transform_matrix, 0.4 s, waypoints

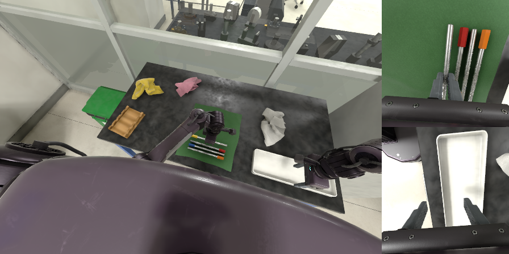R 329 -389 933, 0 0 -100, 100 -4 0, 71. L 433 -8 835, 0 0 -100, -100 5 0, 9. Base. Head 15 62. Camera 117 13 1558, 45 12 -88, 26 -97 0
right matrix: 0.036 0.999 0.003 0.329 0.999 -0.036 0.003 -0.389 0.003 0.003 -1.000 0.933; gripper: 0.071
left matrix: -0.053 -0.999 -0.005 0.433 -0.999 0.053 -0.002 -0.008 0.002 0.005 -1.000 0.835; gripper: 0.009
base: 0.000 0.000 0.000
head: 0.261 1.082

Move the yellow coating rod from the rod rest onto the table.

right matrix: 0.036 0.999 0.003 0.329 0.999 -0.036 0.002 -0.388 0.002 0.003 -1.000 0.933
left matrix: -0.052 -0.999 -0.004 0.433 -0.999 0.052 -0.002 -0.007 0.002 0.004 -1.000 0.817; gripper: 0.007
